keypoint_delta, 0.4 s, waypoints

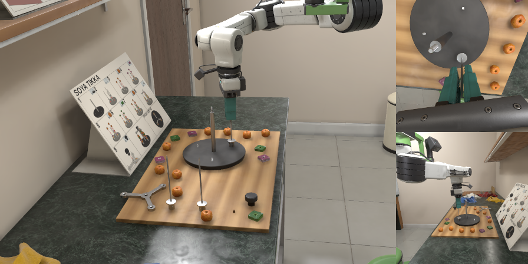R 66 537 1325, 0 100 0, -10 0 100, 12. Base. Camera 1494, -2 41 91, 100 6 0

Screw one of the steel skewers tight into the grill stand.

R500500499525499516477499486 B500500500
